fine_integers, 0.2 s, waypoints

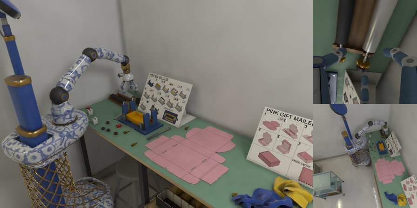R 669 -58 116, 9 -4 -100, 85 -51 9, 88, tips 0 -52 147, 45 26 147, -45 26 147. Base. Camera -867 -1330 915, 75 50 -43, 53 -84 -6
66932,-5788,11594,26639,15134,852,8790,0,-5226,14666,4494,2630,14704,-4467,2567,14699,0,0,0

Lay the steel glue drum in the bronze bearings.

70311,-1194,9565,25242,17099,997,8850,0,-5203,14665,4516,2652,14705,-4497,2577,14700,4,-14,0
